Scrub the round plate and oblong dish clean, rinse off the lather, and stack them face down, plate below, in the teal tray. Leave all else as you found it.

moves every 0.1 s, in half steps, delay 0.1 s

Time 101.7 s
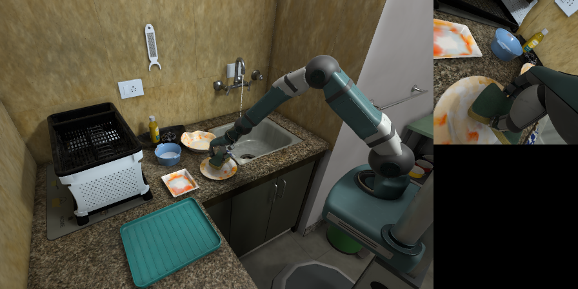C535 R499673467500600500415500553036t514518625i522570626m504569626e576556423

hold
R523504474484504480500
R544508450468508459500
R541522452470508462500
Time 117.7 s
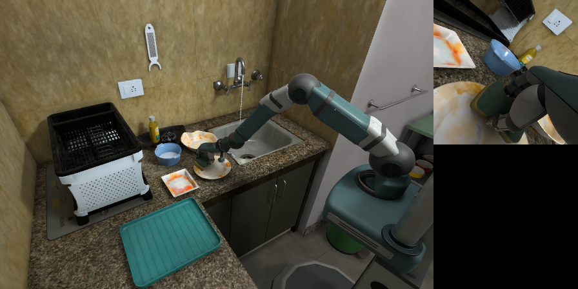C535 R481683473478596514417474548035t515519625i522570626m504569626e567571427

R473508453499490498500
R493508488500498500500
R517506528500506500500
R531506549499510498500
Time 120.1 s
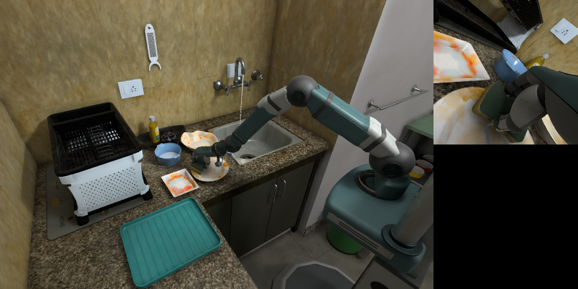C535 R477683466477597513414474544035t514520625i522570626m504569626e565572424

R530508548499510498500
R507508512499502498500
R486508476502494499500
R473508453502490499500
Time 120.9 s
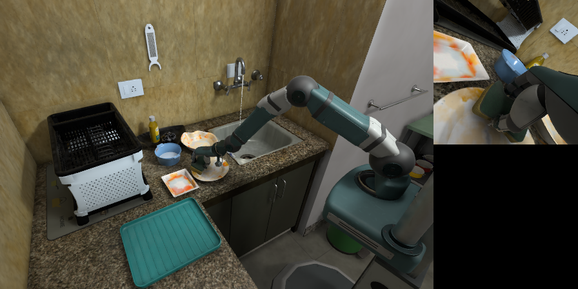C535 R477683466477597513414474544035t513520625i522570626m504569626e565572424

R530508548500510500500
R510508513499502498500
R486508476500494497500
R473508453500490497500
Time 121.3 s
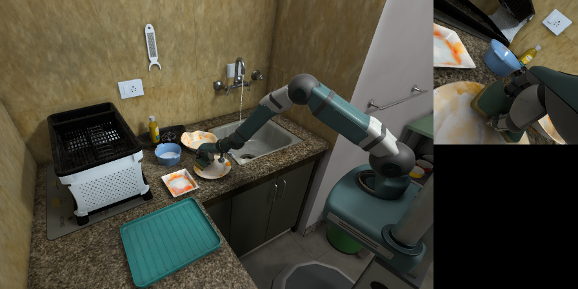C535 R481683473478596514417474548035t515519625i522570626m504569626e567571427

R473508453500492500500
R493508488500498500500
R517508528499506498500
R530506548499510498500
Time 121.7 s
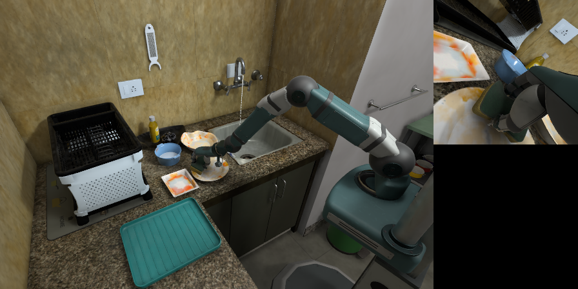C535 R477683466477596513414473544035t514520625i522570626m504569626e565572424

R530508548500510500500
R508508514500502500500
R486508476499494498500
R473508453500490497500
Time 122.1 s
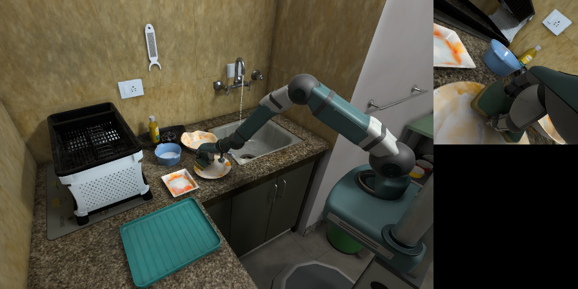C535 R481683473477596514417473548035t515519625i522570626m504569626e567571427

R473508453499490498500
R494508487499498498500
R518508526500506500500
R531506549500510500500
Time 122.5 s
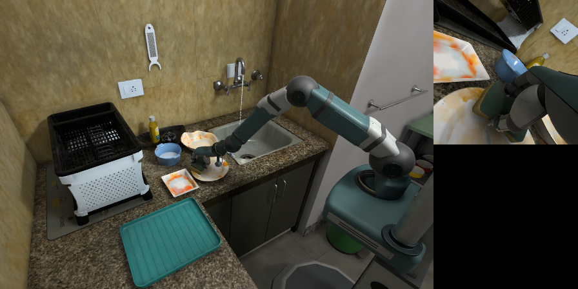C535 R477683466477597513414474544035t514520625i522570626m504569626e565572424

R528508549499510498500
R507508512499502498500
R485508474500494500500
R473508453500490500500
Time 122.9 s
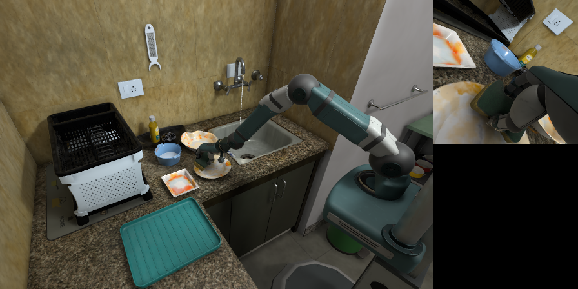C535 R481683473478597514416474548035t515519625i522570626m504569626e567571427

R474508454499490498500
R494508489499498498500
R517508528499506498500
R530506548499510498500
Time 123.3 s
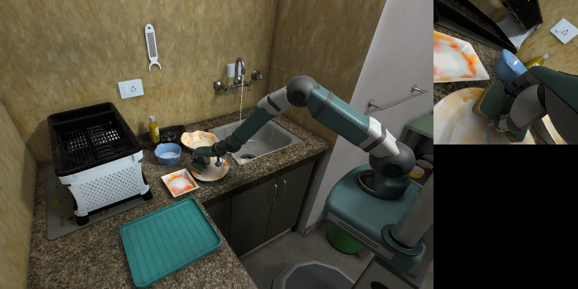C535 R477683466477596513414474544035t514520625i522570626m504569626e565572424

R530506548500508500500
R510508513500502500500
R485508474499494498500
R472508451499490498500
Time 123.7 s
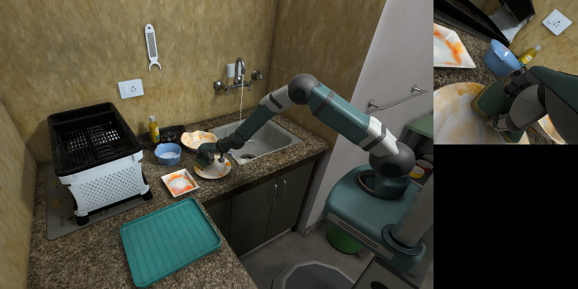C535 R481683473477596514417473548035t515519625i522570626m504569626e567571427

R473508453500490500500
R494508489500498500500
R518508529499506498500
R531508549499510498500
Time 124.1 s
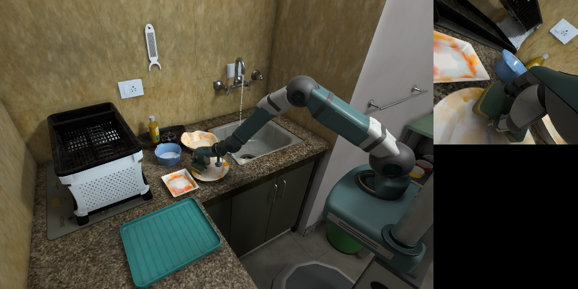C535 R477683466477596513414473544035t514520625i522570626m504569626e565572424

R530508548499508498500
R507508512500502500500
R487500477500496500500
R486466473499494498500
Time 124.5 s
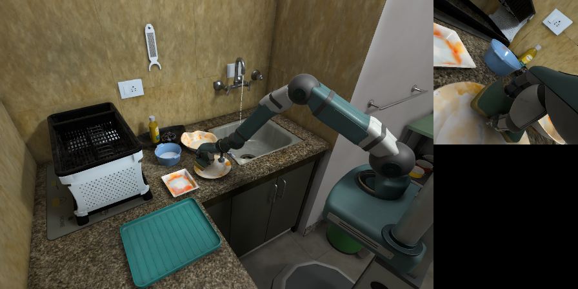C535 R481683473477596514417474548035t515519625i522570626m504569626e567571427

R493434488
R499442498
R503476500500500500500
R500498500
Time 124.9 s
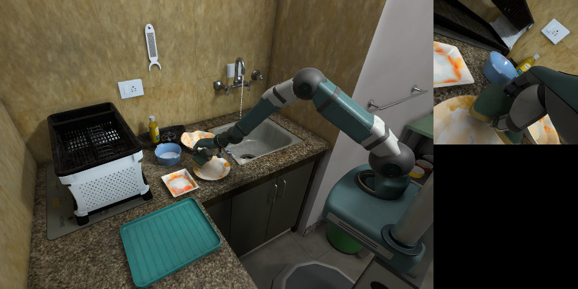C535 R479673470478597513415474546036t514519625i522570626m504569626e569565424

hold
hold
hold
hold
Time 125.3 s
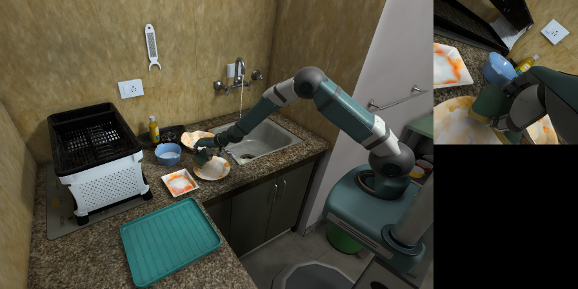C535 R479673470478597513415474546036t515519625i522570626m504569626e569565424

R534502488492496473500
R568502477482492448500
R586500470477490439500
R583506470476488440500
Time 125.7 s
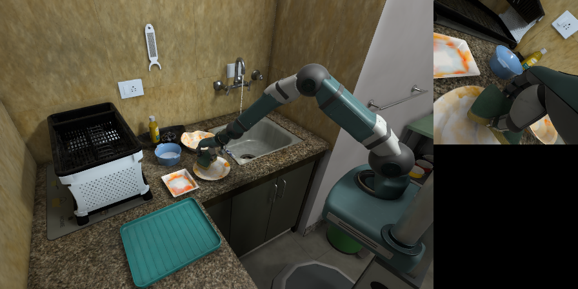C535 R487674467495600507411492545036t515519625i522570626m504569626e571561423

R568522477479490450500
R547540486484494464500
R525554493491496482500
R510554503
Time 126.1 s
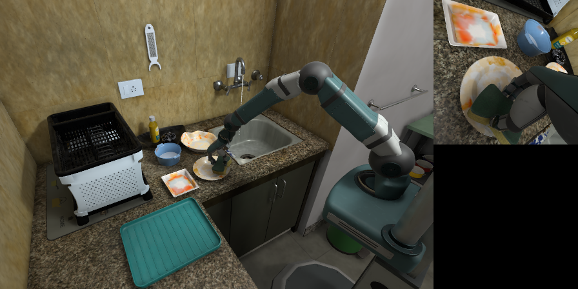C535 R502678461529595494412529538036t515519625i522570626m504569626e572562424

R509536524499504498500
R511518540500508500500
R506516513500502500500
R495514471500494500500
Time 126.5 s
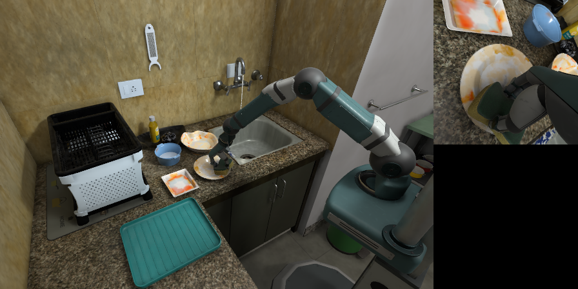C535 R504684465531595492414532539036t515516625i522566626m504568626e570566427

R490512442500490500500
R489512440500490500500
R499512483500498500500
R511512530500506500500
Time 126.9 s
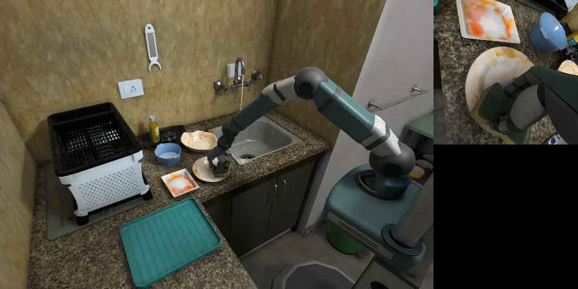C535 R502684457532595493412532534036t512516625i521566626m504568626e569565423

R516512556500510500500
R516512556500510500500
R505512516500504500500
R496512470500494500500
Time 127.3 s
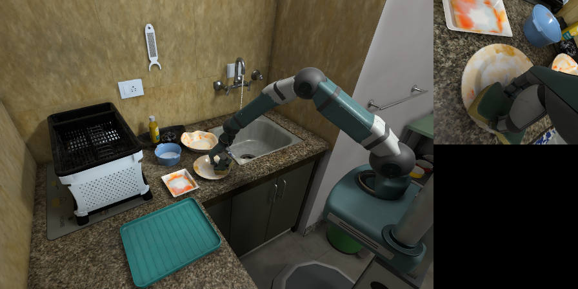C535 R504684465531595492414532539036t515516625i522566626m504568626e570566427

R488512443500488500500
R490512442500488500500
R499512483500498500500
R511512530499508498500
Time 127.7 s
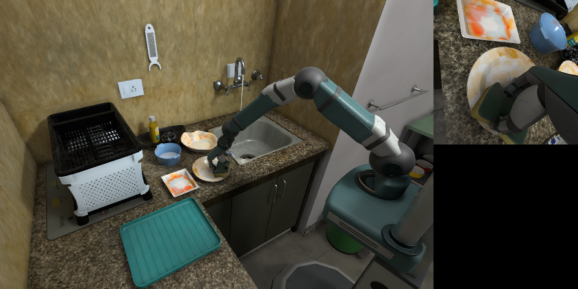C535 R502684457532595494411532534035t512516625i521566625m504568626e569565423

R515512557499512498500
R515512557500510500500
R507512515500502500500
R496512470500494500500
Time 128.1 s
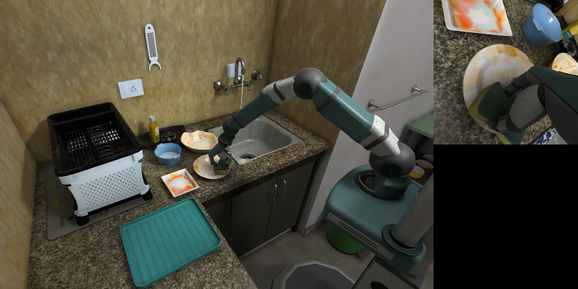C535 R504684465532594491414532539036t515516625i522566625m504568626e570566427

R488512443500488500500
R490512442500488500500
R499512483500498500500
R511512530500506500500
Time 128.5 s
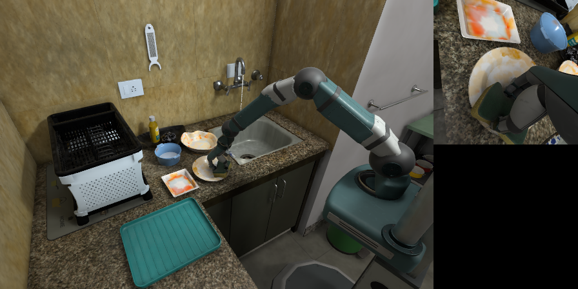C535 R502684457532595494412532534035t512516625i521566625m504568626e569565423

R516512559500512500500
R516512559500510500500
R507512515500502500500
R496512470500494500500
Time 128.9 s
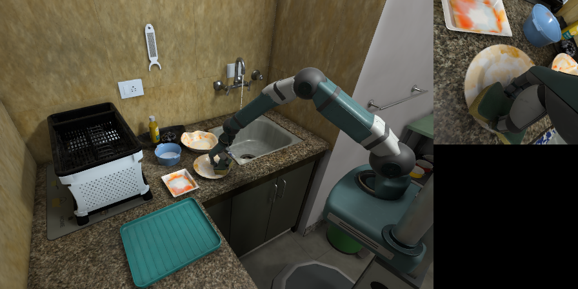C535 R504684465531595492414532539036t515516625i522565625m504568626e570566427

R491512443500490500500
R490512442499490498500
R499512483499496498500
R508512529500506500500
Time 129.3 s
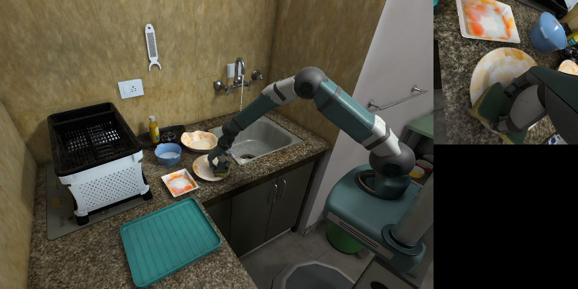C535 R502684457532595493412532534035t512516625i521565625m504568626e569565423

R515512557500512500500
R517512558500510500500
R508512517500502500500
R496512470500494500500
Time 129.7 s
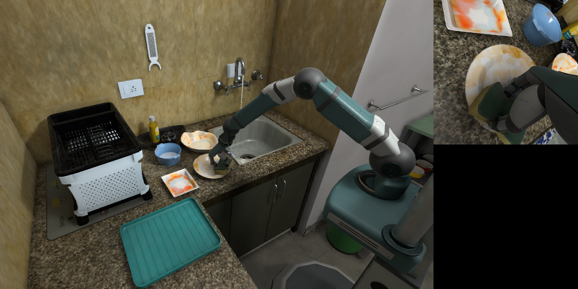C535 R504684465531595491414532539035t515516625i522565625m504568626e570566427

R488512443500488500500
R490512442500488500500
R499512483500498500500
R508512527499506498500
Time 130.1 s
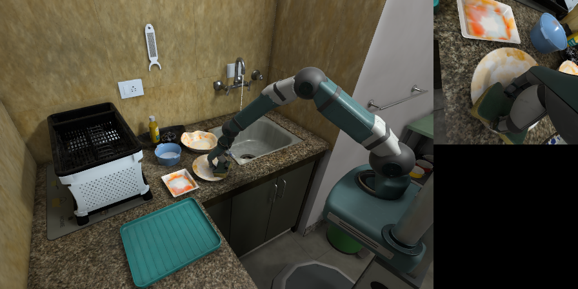C535 R502684457532595494411532534035t513516625i521565625m504568626e569565423

R510512533499506498500
hold
R504512505
hold
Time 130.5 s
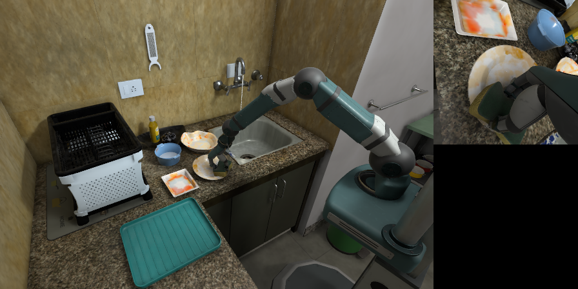C535 R503684461532595493413532536035t515516625i522565625m504568626e569565425

hold
R509512528500506500500
R513512546500510500500
R508512517500502500500
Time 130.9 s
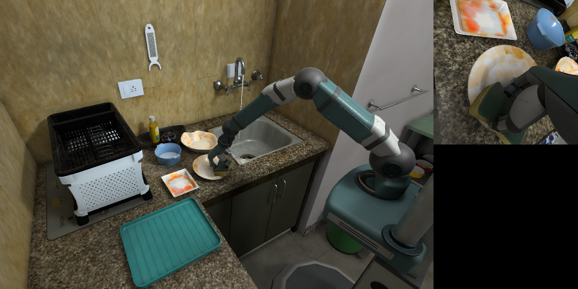C535 R503684462532595492413532537035t515516625i522565625m504568626e569566426

R496512470500494500500
R488512443500488500500
R490512442500488500500
R499512483500498500500
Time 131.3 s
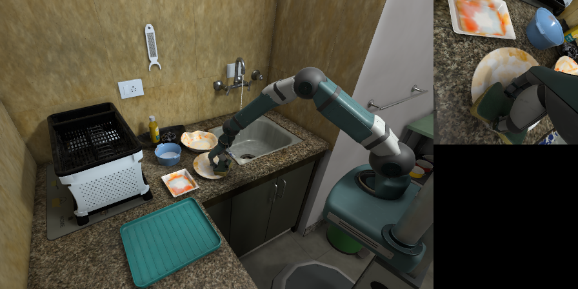C535 R503684460531595493412532536035t513516625i521565625m504567625e569565424

R511512530499506498500
R515512557499512498500
R515512557500510500500
R508512517500502500500
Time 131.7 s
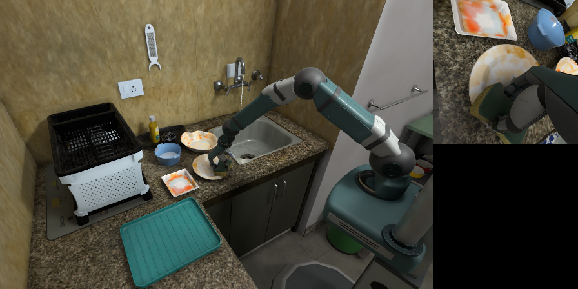C535 R503684462532595492413532537035t514516625i522565625m504567625e569566426

R496510470500494500500
R489512445500490500500
R490512442499490498500
R499512483499496498500
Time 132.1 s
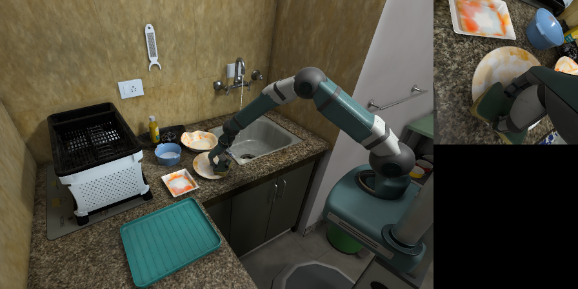C535 R503684460531595493412532536035t513516625i521566625m504567625e569565424

R508512529499506498500
R516510559500512500500
R516512559500510500500
R507512515500502500500
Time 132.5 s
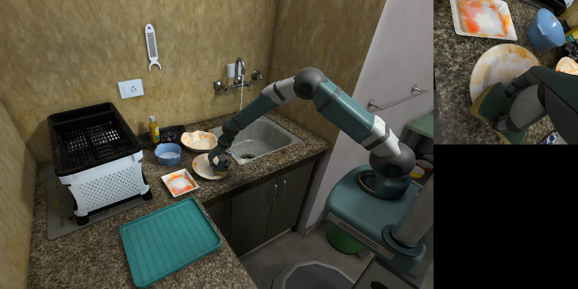C535 R503684462531595492413532538035t514516625i522565625m504567625e570566426

R496510470500494500500
R491510443500488500500
R490512442499488498500
R498512484499498498500
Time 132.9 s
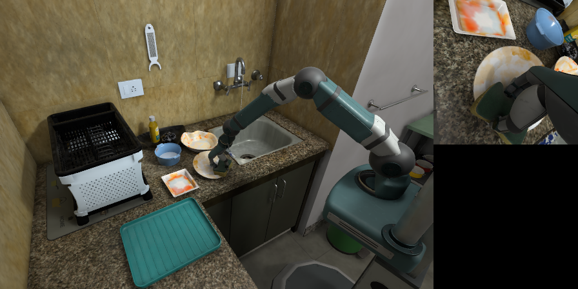C535 R503684460531595493412532536035t513516625i521566625m504567625e569565424

R508510529499506498500
R515510557500512500500
R515512557500510500500
R507510515500502500500
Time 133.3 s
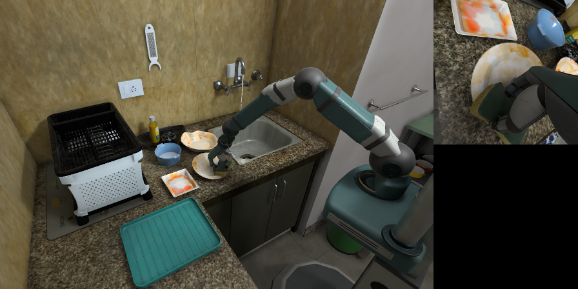C535 R503684462531595492413532537034t514516625i522565625m504567625e569566426

R496510470499494498500
R489510445499490498500
R490512442500490500500
R499510483500496500500
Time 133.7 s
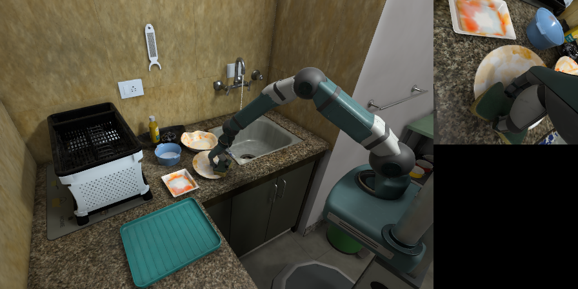C535 R503684460532595493412532536035t513517625i521566626m504567625e569565424

R510510528499506498500
R515510557499512498500
R515510557499510498500
R506510518500502500500
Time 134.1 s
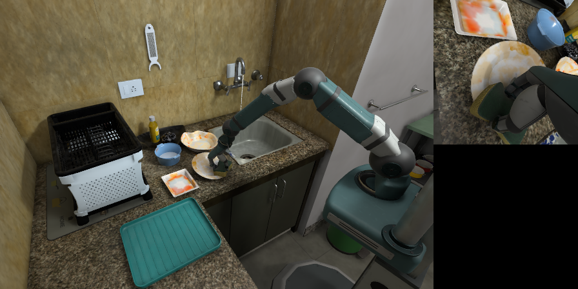C535 R503684462531595492413532538034t514516625i522565625m504567625e570566426

R496510470500494500500
R490510442500490500500
R489510440499488498500
R498510484499496498500
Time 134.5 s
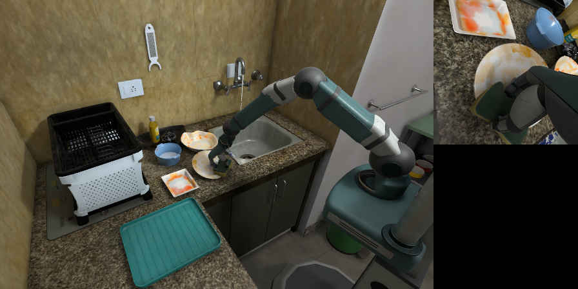C535 R503684460531595493412532536035t513517625i521566626m504567625e569565424

R509510531499506498500
R515510557499512498500
R515510557500510500500
R505510516500502500500
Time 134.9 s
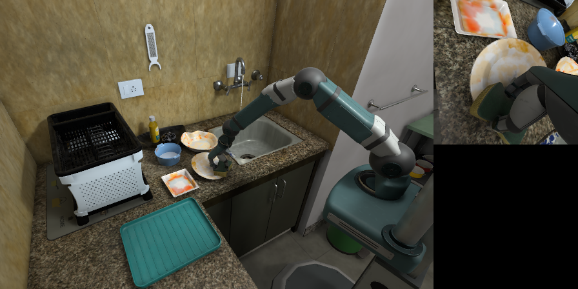C535 R503684462532595492413532537034t514516625i522565625m504567625e569566426

R496510470500494500500
R491510443499490498500
R490510442499490498500
R498510484499498498500
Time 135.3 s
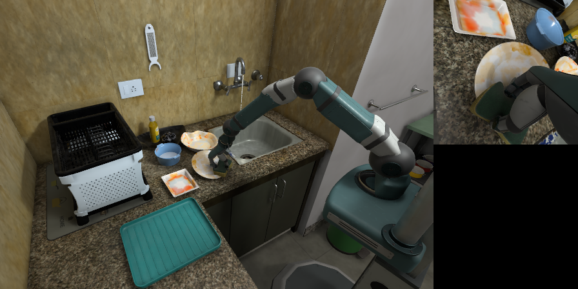C535 R503684460531595493412532536035t514517625i521567626m504567625e569565424

R508510529499506498500
R515510554499510498500
R516510556500510500500
R505510516500502500500
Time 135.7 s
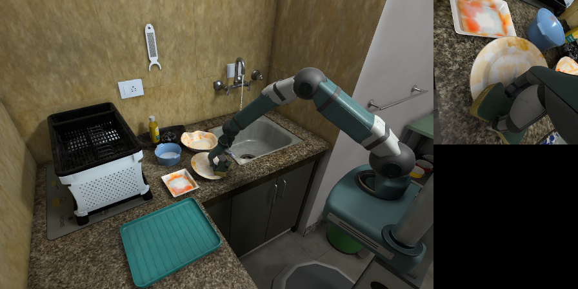C535 R503684462532595492413532537034t514516625i522565625m504567625e569566426

R496508470499494498500
R490508442499490498500
R490510442499490498500
R498510484500496500500
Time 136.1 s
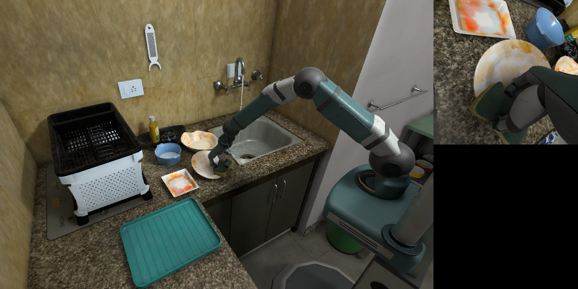C535 R503684460531595493412532536035t514517625i521567626m504567625e569565424

R507502525499504498500
R509466531499506498500
R504432515
R502440503
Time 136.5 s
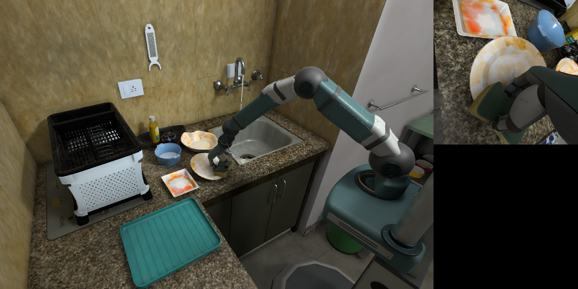C535 R503682461532594492413532536036t514517625i522568626m504568626e570564424

hold
R500498503
hold
hold
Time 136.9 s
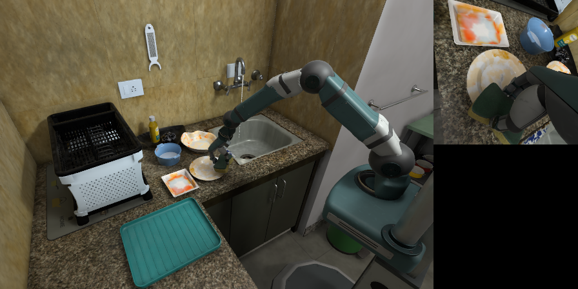C535 R503674461532594493413532536036t515518625i522569626m504569626e573560423

hold
hold
R458498505506512523500
R418496509513522549500
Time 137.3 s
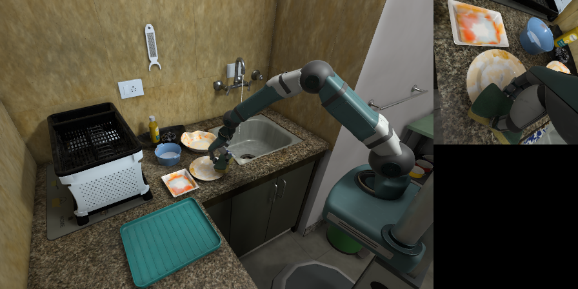C535 R503674461532594493413532536036t515518625i522569626m504569626e573560423

R399496508513526559500
R399498508510524561500
R412512508506520556500
R429530507504516548500
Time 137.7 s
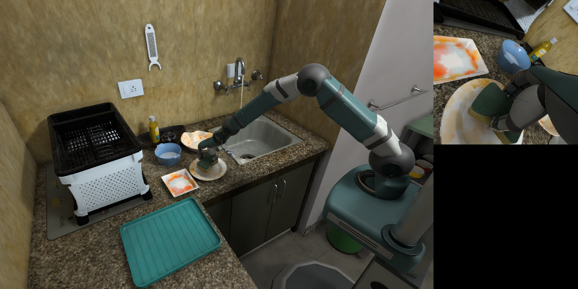C535 R483674463495600498415496552036t515518625i522569626m504569626e570563422

R460548504502508529500
R490556503500504513500
R527538512498506504500
R551520526497510500500
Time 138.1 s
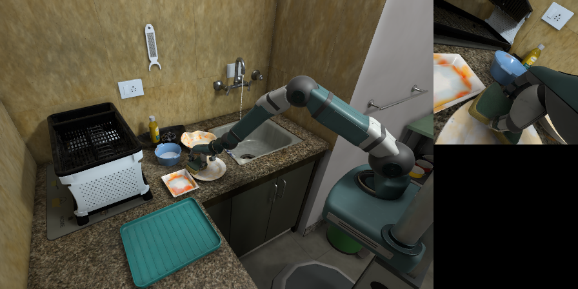C535 R473681465473596501422477558036t515518625i522569626m504569626e564572424

R542512543497510500500
R521508550499510498500
R506506513499502498500
R501506469500496500500
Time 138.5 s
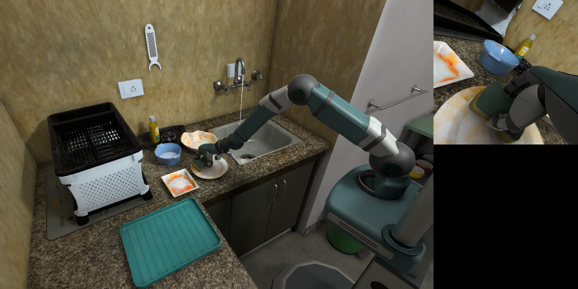C535 R480683472472596501426478564035t516520625i522570626m504569626e566572427

R501506443500492500500
R501506446502492499500
R500506487502496499500
R500506533500504500500
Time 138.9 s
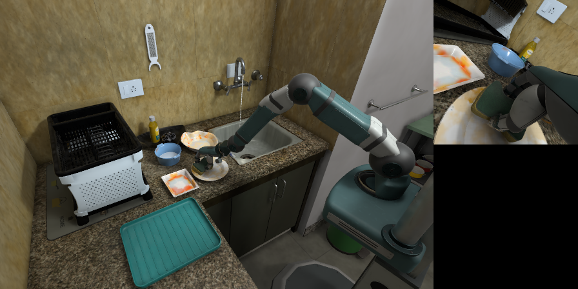C535 R480683464472596500424478561035t514520625i522570626m504569626e566570424

R502506557499508498500
R502506554499508498500
R503506513500502500500
R501504469500496500500
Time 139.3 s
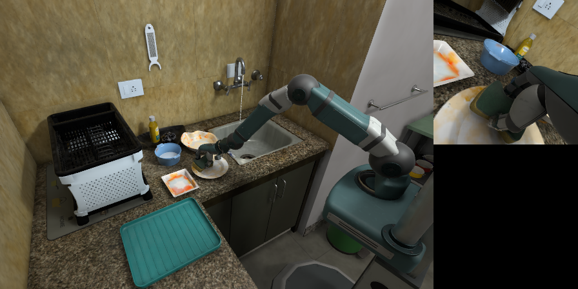C535 R480683472473596501426478564035t516520625i522570626m504569626e566572427

R499504444500492500500
R499504447500492500500
R500506487500498500500
R502506532499504498500
